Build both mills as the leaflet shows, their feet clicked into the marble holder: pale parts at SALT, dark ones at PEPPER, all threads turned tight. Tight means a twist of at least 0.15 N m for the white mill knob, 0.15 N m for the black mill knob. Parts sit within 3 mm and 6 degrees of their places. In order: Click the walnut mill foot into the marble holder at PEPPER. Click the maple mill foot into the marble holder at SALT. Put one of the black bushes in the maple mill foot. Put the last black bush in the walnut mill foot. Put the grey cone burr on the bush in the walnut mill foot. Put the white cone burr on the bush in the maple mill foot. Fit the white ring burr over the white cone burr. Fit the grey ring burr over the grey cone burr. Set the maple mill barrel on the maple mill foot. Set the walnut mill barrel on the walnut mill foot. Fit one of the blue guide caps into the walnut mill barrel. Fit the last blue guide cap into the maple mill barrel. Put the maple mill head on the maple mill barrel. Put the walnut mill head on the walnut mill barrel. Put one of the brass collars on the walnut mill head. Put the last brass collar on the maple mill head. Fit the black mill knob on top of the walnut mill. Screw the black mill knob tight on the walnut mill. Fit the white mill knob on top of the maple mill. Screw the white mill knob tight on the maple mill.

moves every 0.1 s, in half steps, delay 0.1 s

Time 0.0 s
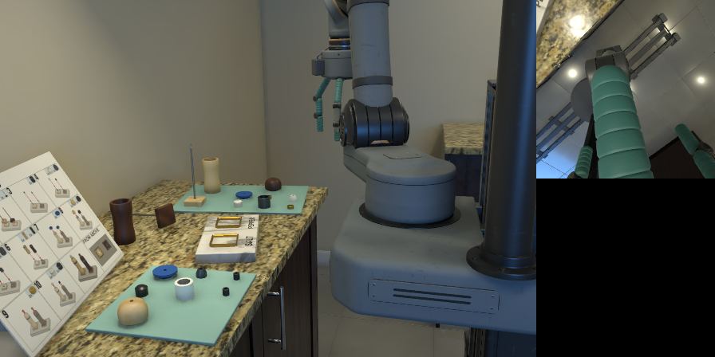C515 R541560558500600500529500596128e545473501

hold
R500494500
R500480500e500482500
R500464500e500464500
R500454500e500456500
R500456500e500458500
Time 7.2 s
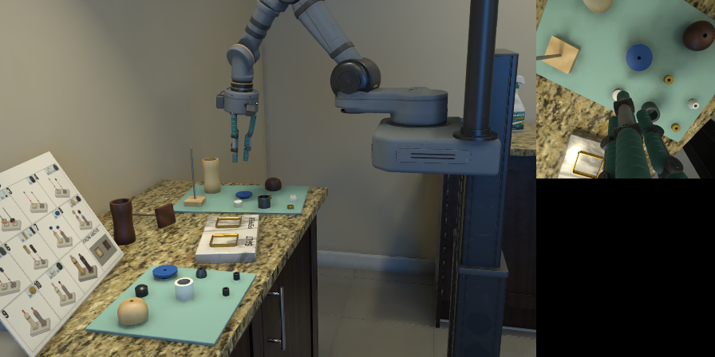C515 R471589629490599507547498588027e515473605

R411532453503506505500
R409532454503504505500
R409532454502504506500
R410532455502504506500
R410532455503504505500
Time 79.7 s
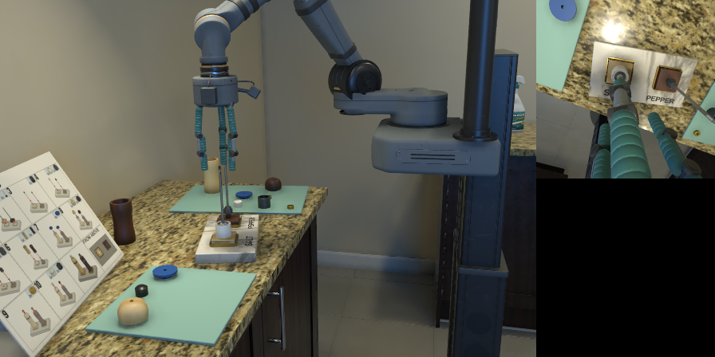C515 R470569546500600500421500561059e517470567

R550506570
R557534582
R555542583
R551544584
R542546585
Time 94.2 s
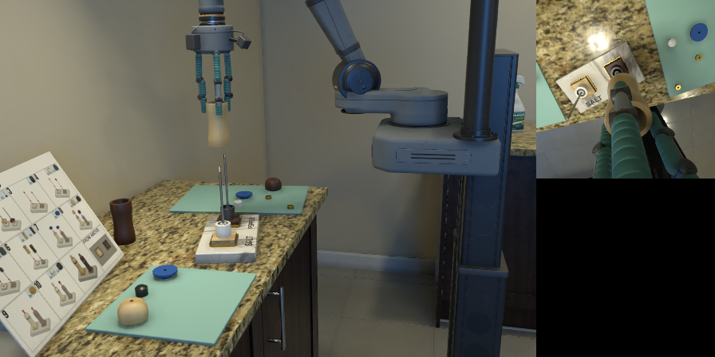C515 R466544576499600500476499597052e525465584

R510494389
R510494389
R510504396
R504542429
R502582466
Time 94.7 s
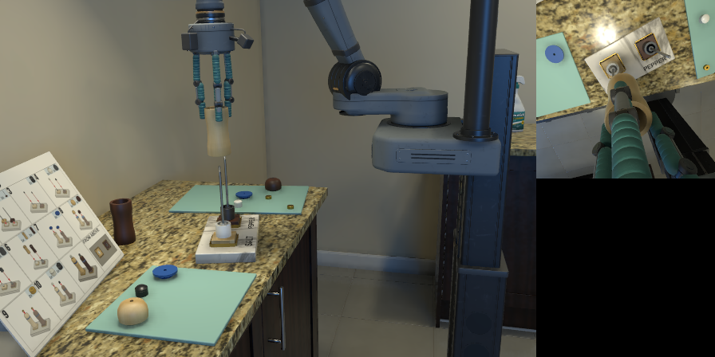C515 R469544547500600500476500597052e524465569

R499604491497500499500
R499606503
R499602503
R501592502
R501568502
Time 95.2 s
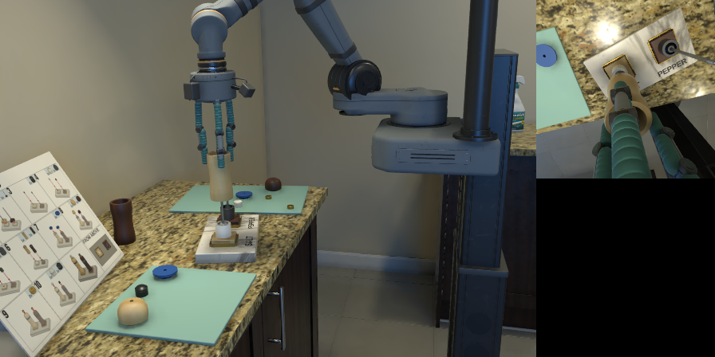C515 R469571545501600500476500597052e517469565

R500540504
R500518504
hold
hold
hold
R498510501
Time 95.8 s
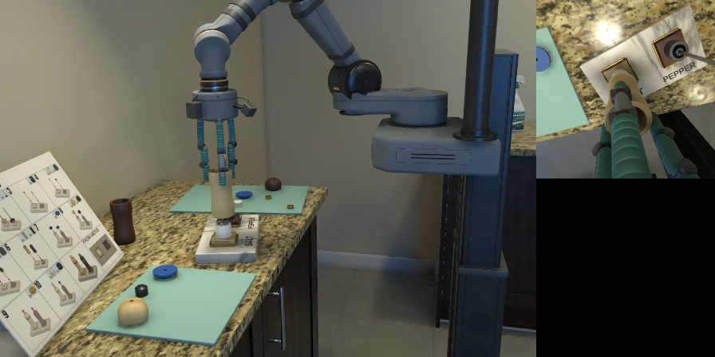C515 R469579545500600500476500597052e513472564

R497520499499498503500
R499524498499490503500
R500520500500480500500
R500514500500472500500
R500510500500468500500
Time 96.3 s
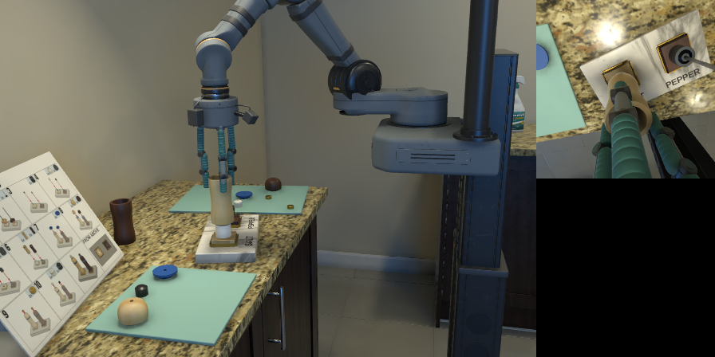C515 R469584545499600500469500595052e512474564

R500510500500466500500
R500510500500466500500
R500516500500470500500
R501524502500474500500
R501530502500482500500
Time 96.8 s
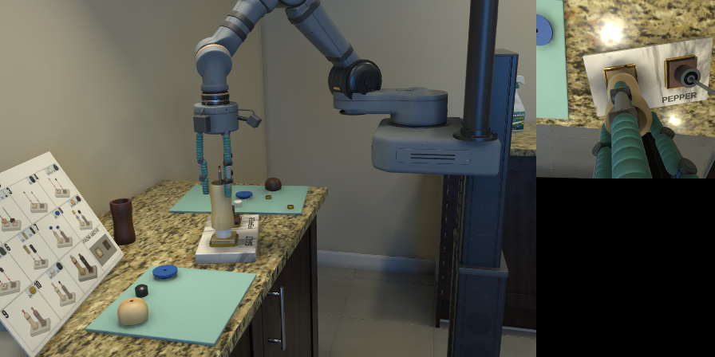C515 R469587545499600500442500581052e510475563

R502528499500490500500
R502516499
hold
hold
R500502500500498500512
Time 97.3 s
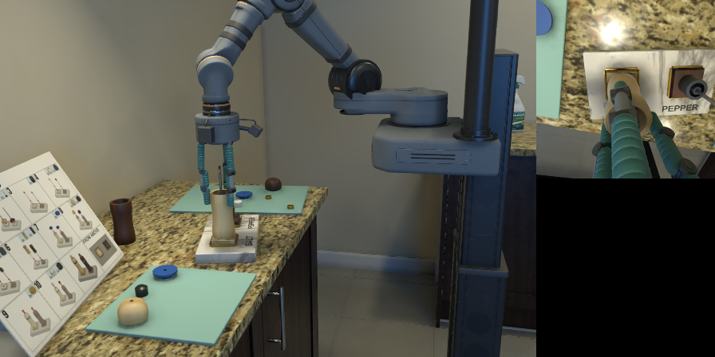C515 R469593545499600500434500575052e508478563

hold
R500500500
hold
R500482500500500500508
R500454500
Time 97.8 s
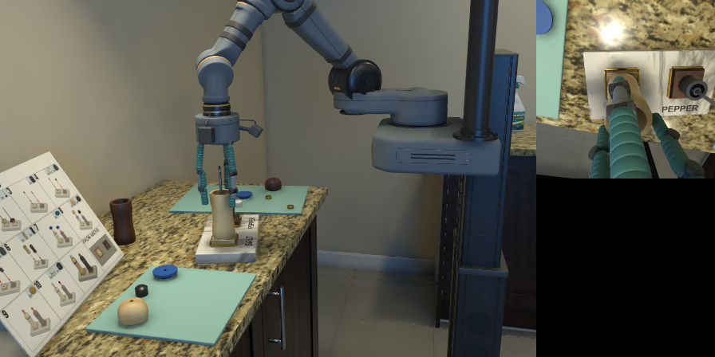C515 R469593545499600500434500575064e508478563

R500428500
R500410500
R500406500
R500414500
R500432500
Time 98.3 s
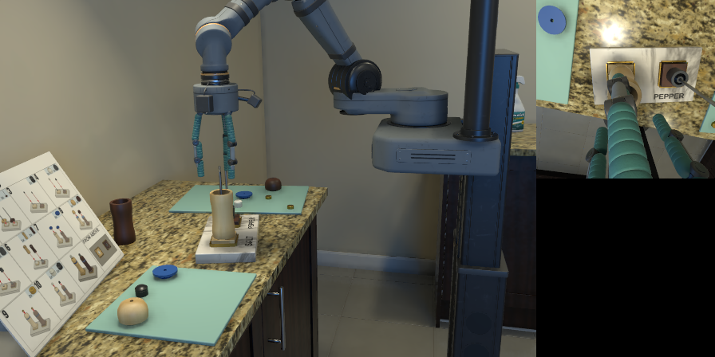C515 R469573545499600499434500575072e516470566

R500456500
R500476500
hold
hold
hold
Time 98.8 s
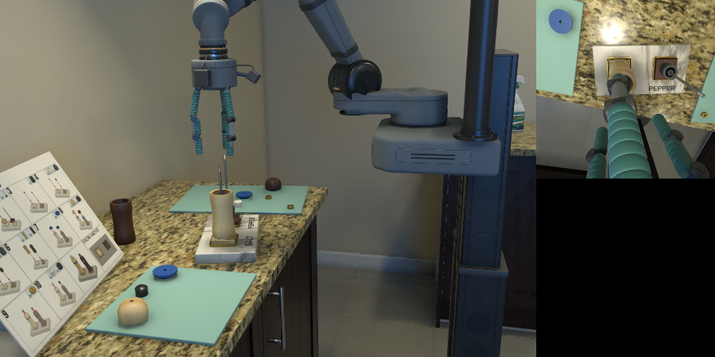C515 R469562545499600499433500575072e520467567

hold
B500504500
B500516500
B500531500
B500545500
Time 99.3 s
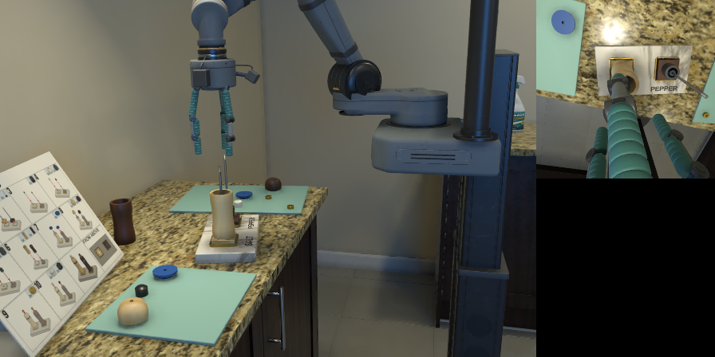C515 R468562542499600499434500575072e519468565

B500553500
B500555500
B500549500
B500539500
B500524500
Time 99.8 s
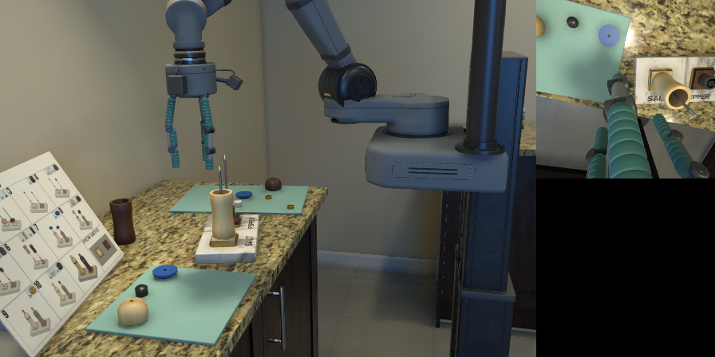C515 R460563514500600500433500575072e512468539

hold
hold
hold
hold
hold
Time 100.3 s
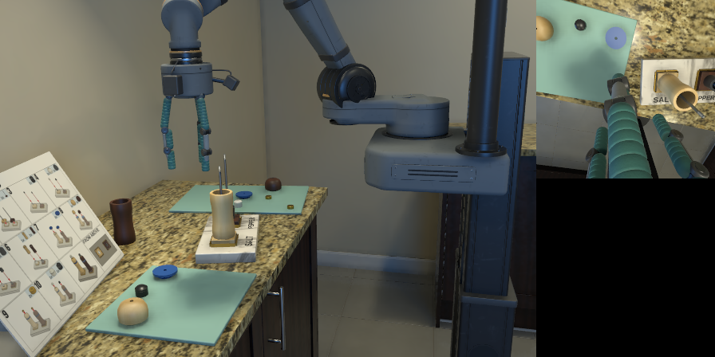C515 R459562512499600499434500575072e510468534

R498500494500500500500
hold
hold
hold
hold
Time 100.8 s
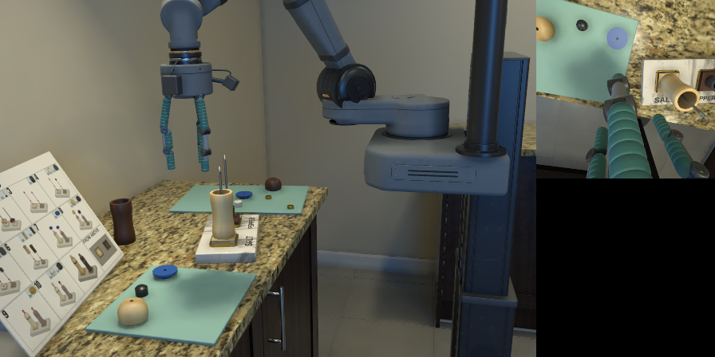C515 R459562511499600499434500575072e510468534

R476512522501506502526
R453524549499512503500
R436532567500516504500
R428534574500518504500
R427536575500520507500
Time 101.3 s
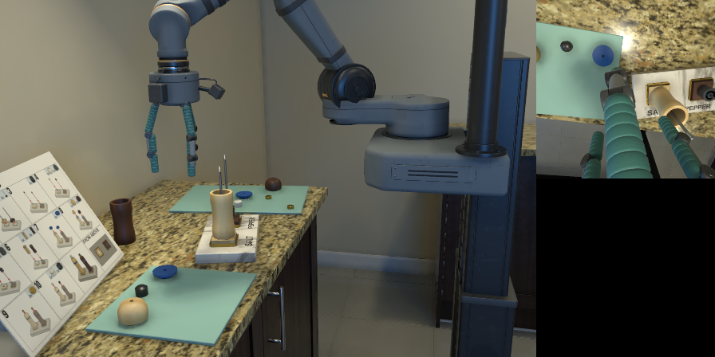C515 R448568522497600500441498581092e504471536

R427536575500520507500
R425536576500520507500
R425536576500518507500
R423536577501518509500
R425536576503518508500
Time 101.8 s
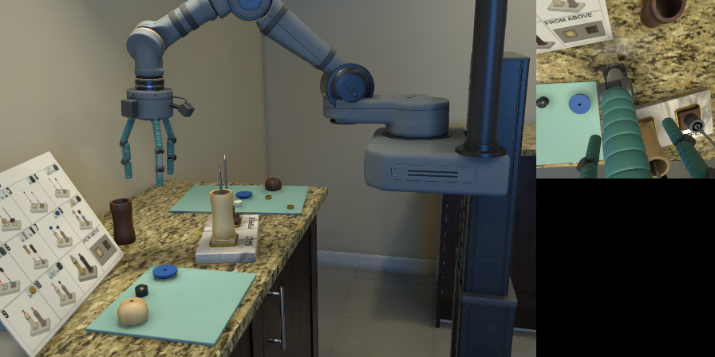C515 R428578542493600500457497590098e490482545

R425536576503520508500
R426536573501520509500
R431534567500518507500
R441532556502514506500
R461532536502508506500
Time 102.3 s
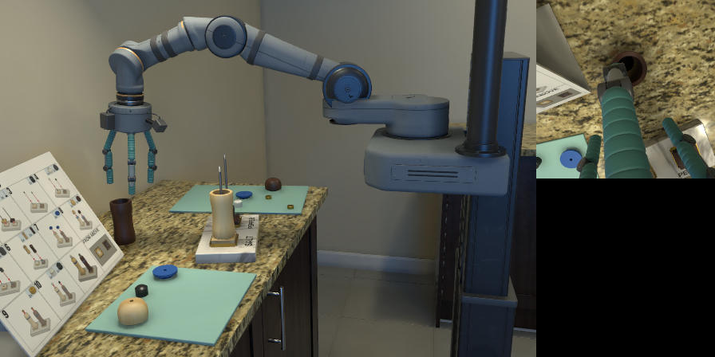C515 R410587562489599502473495596098e477501554

R480528513
R490514504
R496504500501500502500
hold
hold
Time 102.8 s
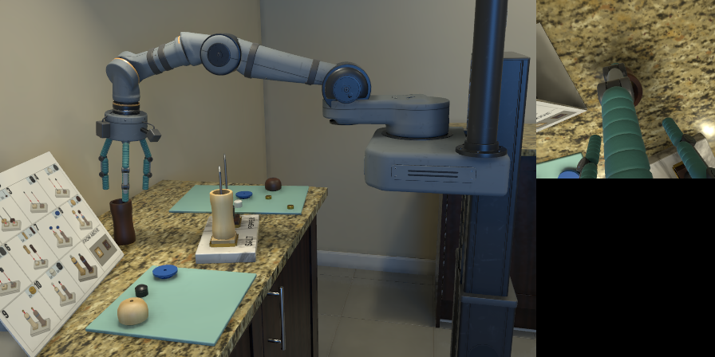C515 R406592565487599503476494597098e473510556

R496528500
R494554502
R492554503
R492534503
R497516499
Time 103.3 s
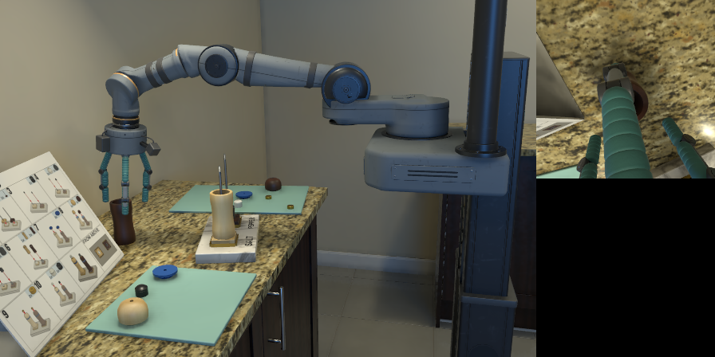C515 R405601565488599503476494597098e472516556

hold
R500500500
R498500501500500500460
R498500501500500500460
R500500500500500500460
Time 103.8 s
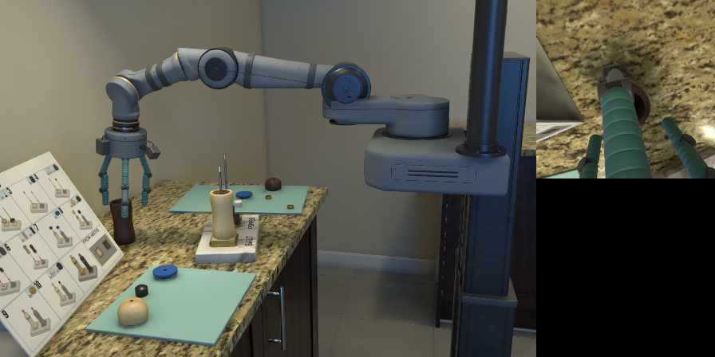C515 R404602565487599503476494597095e472518556

R500500500500500500460
R500500500500500500460
R500502500500500500468
hold
hold
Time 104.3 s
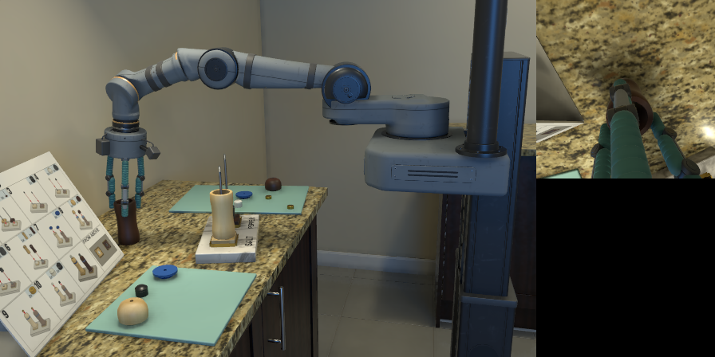C515 R404603565487599503476493597056e471518556

hold
R499502498
hold
hold
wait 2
R504472500
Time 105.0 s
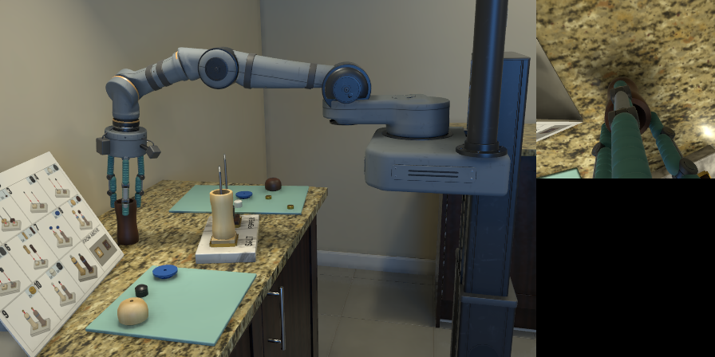C515 R405602566487599504476493597053e471518556

R514440500
R540420510499500498500
R568420514498500494500
R578420514
R581424515498502494500
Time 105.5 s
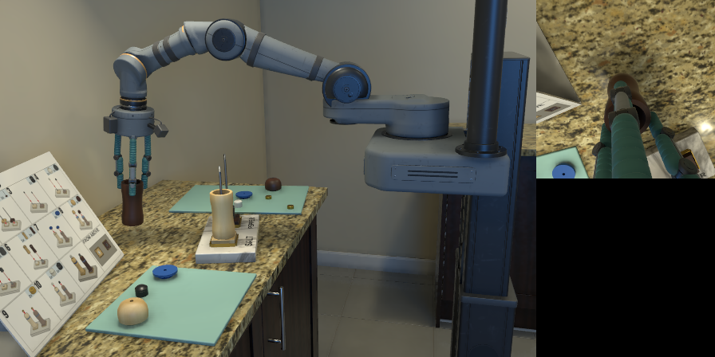C515 R412588567488599503476494597052e478500558

R581426515497502492500
R581426515497500492500
R580426513497500492500
R579426516499500491500
R579426516499500491500
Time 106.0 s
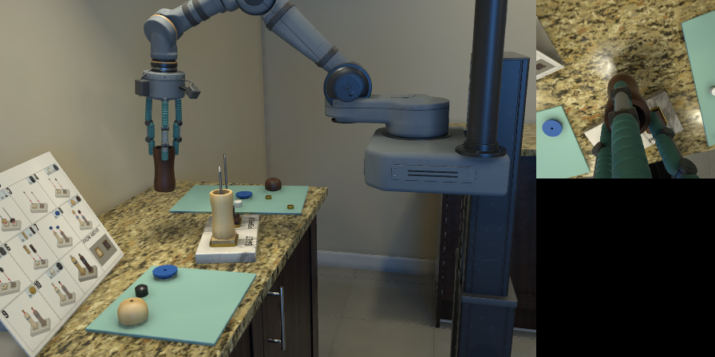C515 R433567571491600502476496597052e496477562

R578428514497500492500
R581430512497500492500
R586432512499500491500
R592444508499500491500
R592466503498500489500
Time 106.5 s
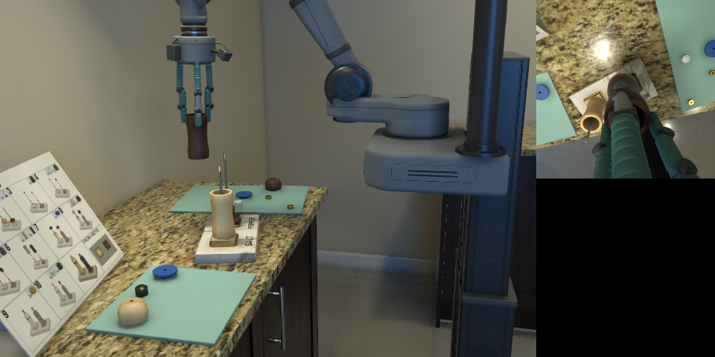C515 R455548575496600501476498597052e515465563

R561522499
R524576501
R503604501
R497606499
R500598500
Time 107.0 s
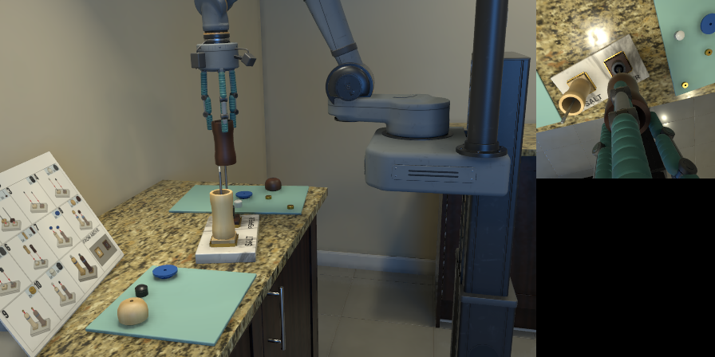C515 R468557576501600500476500597052e522463563

R502586499
R500562500
R498538501
R500516500
hold
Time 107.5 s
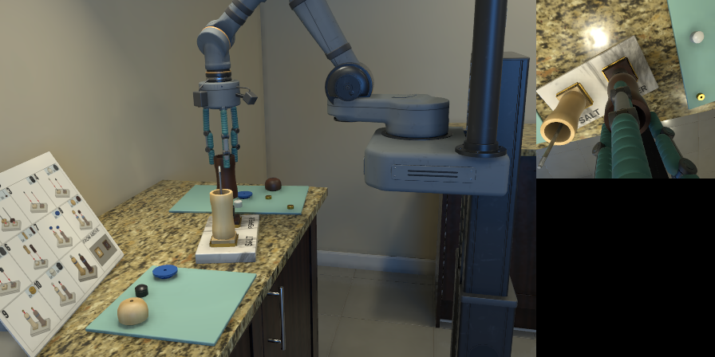C515 R469578575501600500476500597052e513467565

R500498500
hold
hold
hold
R498510501499500503500
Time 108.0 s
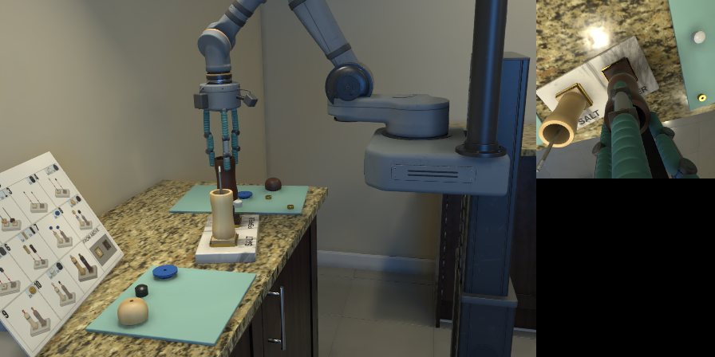C515 R469578575501600500476500597052e513467565

R497522499500502504500
R497524499500510504500
R500520500501520502500
R502514499500528500500
R502510499500532500500
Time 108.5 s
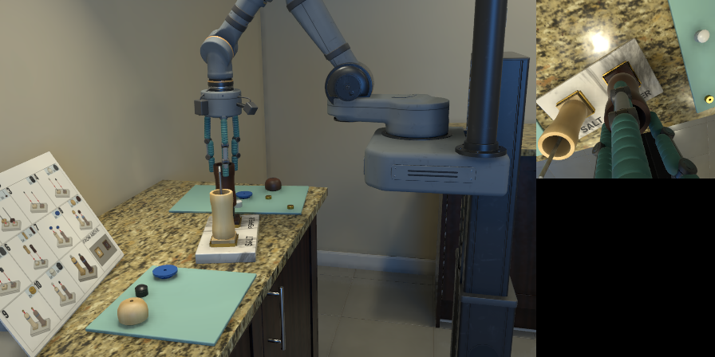C515 R468583576498600500484499599052e511468566

R500508500500534500500
R500510500500534500500
R500518500500530500500
R500524500500526500500
R503528501500518500500
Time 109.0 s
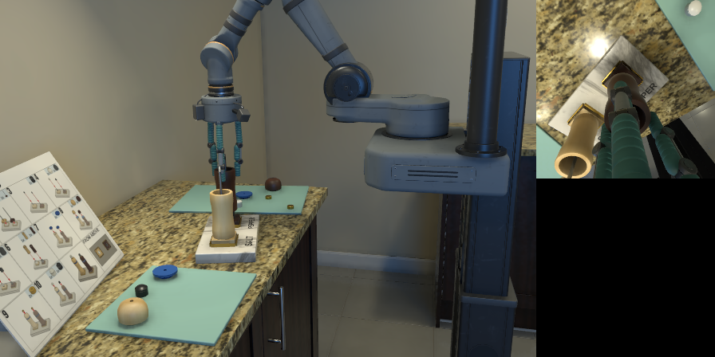C515 R468586576499600501514500599052e508469565

R503528501500510500500
R500516500
R500504500500502500500
hold
hold
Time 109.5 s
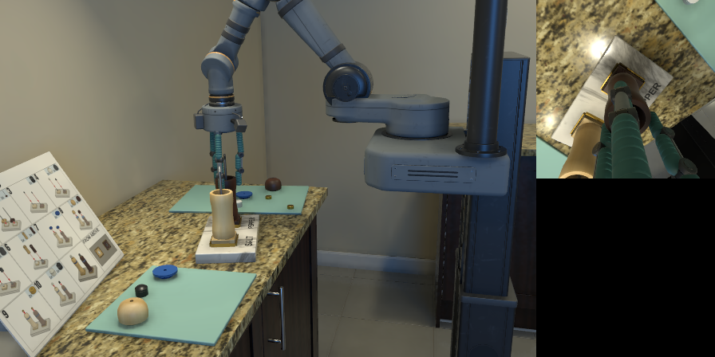C515 R469592576499600501524500597052e505471566

R500500500500500500512
hold
hold
hold
hold
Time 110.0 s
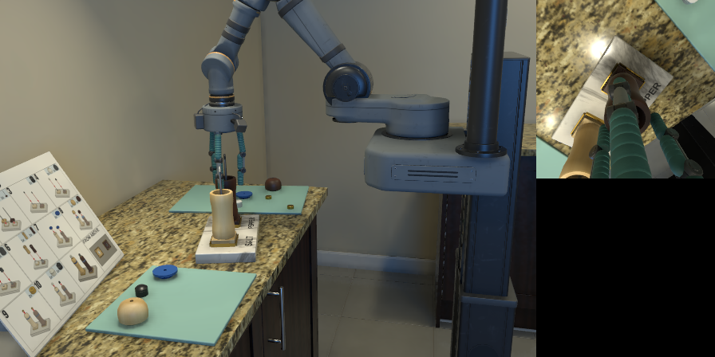C515 R469592576499600501524500597064e505471566

hold
R500484500500500500508
R500456500
R500430500
R500412500
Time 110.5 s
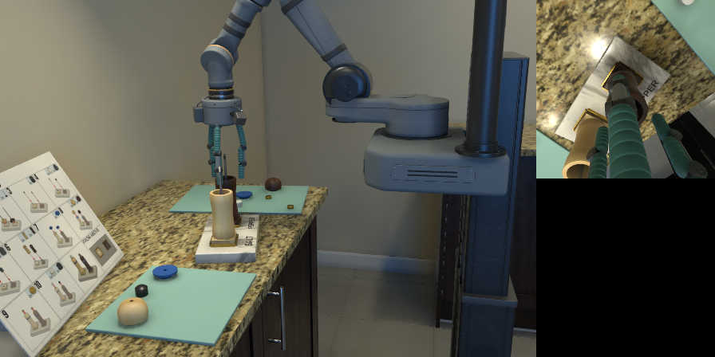C515 R468585576499600501524500597072e508469565

R500408500
R500416500
R500434500
R500456500
R500478500
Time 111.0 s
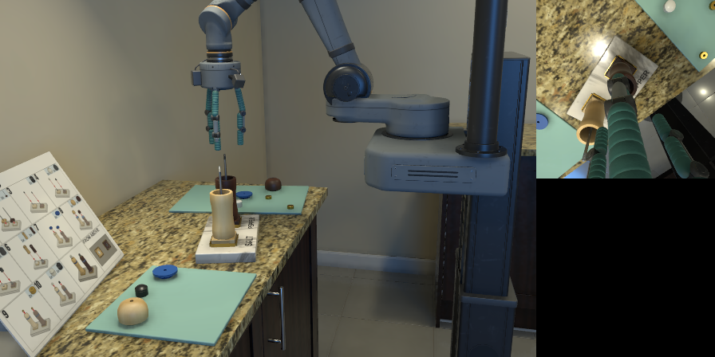C515 R469564575498600501524500597072e520463562

R500492500
hold
hold
hold
R487512527
R477526557
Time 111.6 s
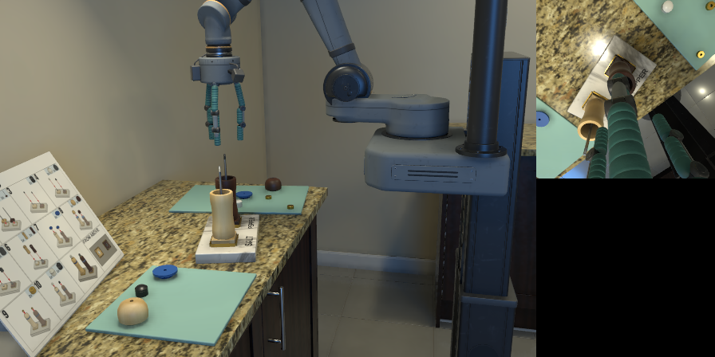C515 R469562576499600501524500597072e521463562

R479540579
R489548590
R500554590500500500500
R511558588
R516562585
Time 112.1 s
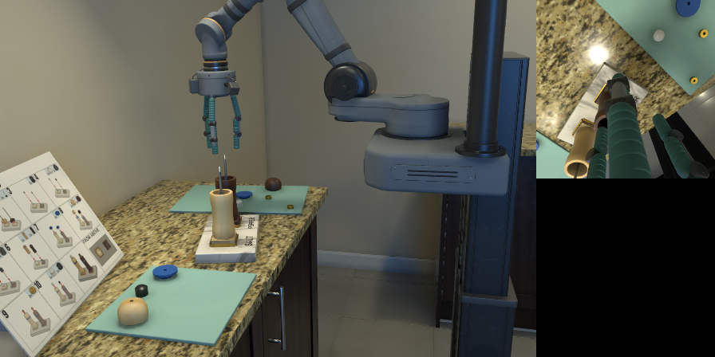C515 R465573595500600500524500597072e512470575

R517562586
R517562586500500500500
R519562585
R516562585
R516560585
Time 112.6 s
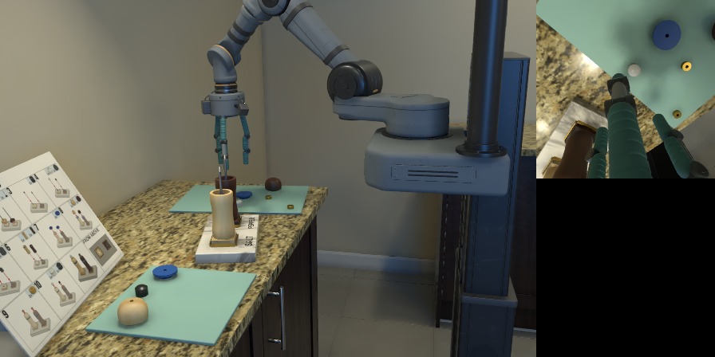C515 R469590618501600499524501597072e507480593

R516560585
R518560584
R516558577
R513554565
R507544541
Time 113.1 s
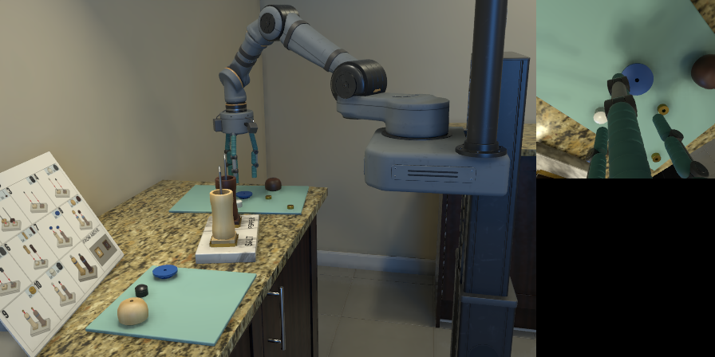C515 R474607641501600499524501597072e507496610

R501530516
R499514503
R500504500
R500500500500500500500
hold
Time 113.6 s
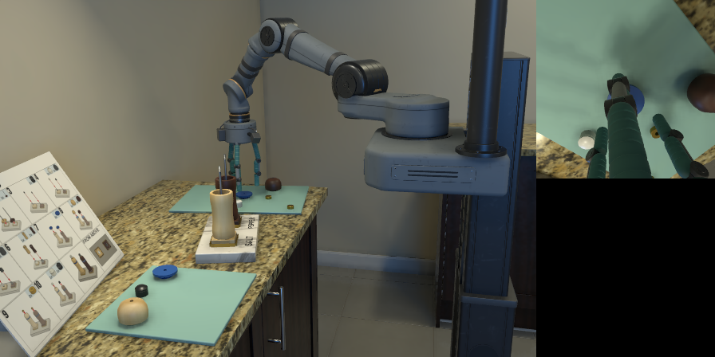C515 R475614646500600500524500597072e507502614

hold
R500520500
R500536500
R500536500
R498524501500500500469
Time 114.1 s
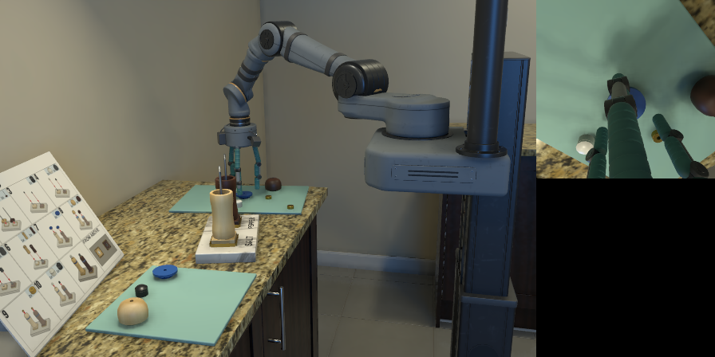C515 R475618646500600499524501597072e506505615

R500512500
hold
R500500500
hold
hold
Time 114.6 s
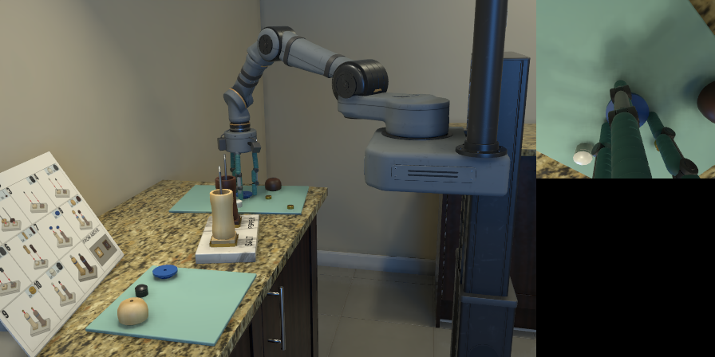C515 R475621646500600499524501597051e505507616

hold
hold
R500470496
R499440484
R499426461
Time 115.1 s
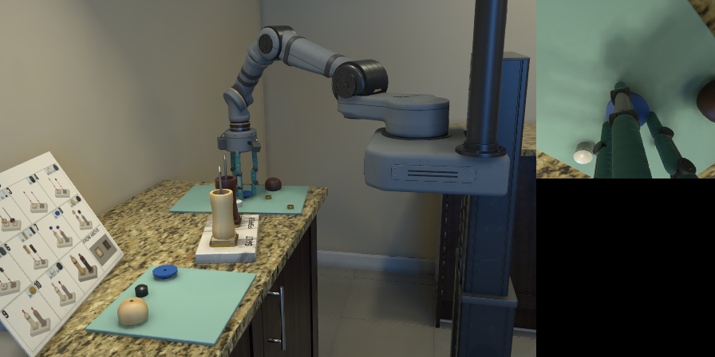C515 R475619646500600499524500597050e506505615

R498426437
R496428427
R494430423
R496430422
R496430422
